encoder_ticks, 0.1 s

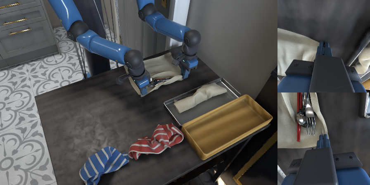R joints -26 21 76 11 -91 -63, 516 41 18, 1 21 -98, 100 0 1, 2. L joints 8 13 87 0 -100 82, 513 280 15, 0 0 -100, 100 0 0, 6. Torso joints 650. Base. Camera 1104 -284 790, -58 30 -76, 46 89 -1
1755,2283,2909,2171,1016,1327,2,2144,2197,3039,2047,911,2979,6,650,0,0,2048

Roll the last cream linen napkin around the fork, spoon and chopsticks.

1751,2267,2958,2163,1000,1333,4,2148,2177,3087,2051,906,2976,6,650,0,0,2048
